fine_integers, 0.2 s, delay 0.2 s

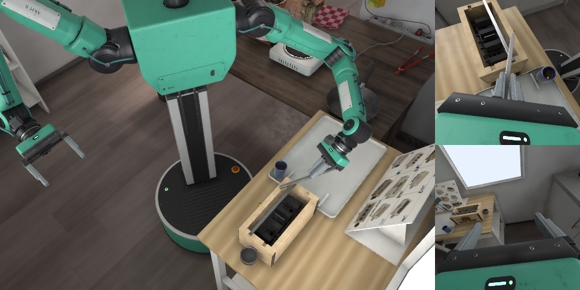R 392 -435 428, 78 49 -40, 53 -85 -1, 110. L 484 320 157, 10 -68 -73, -99 -1 -13, 9. Base. Camera 1096 -146 1242, -61 13 -78, 29 96 -6
39214,-43516,42754,-23059,-6472,-15054,11000,48428,32006,15702,17889,-18573,8358,942,0,0,0

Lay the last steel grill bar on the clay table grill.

39215,-43548,42739,-23045,-6474,-15067,11000,54712,23821,16615,20630,-16635,9870,0,0,4,1
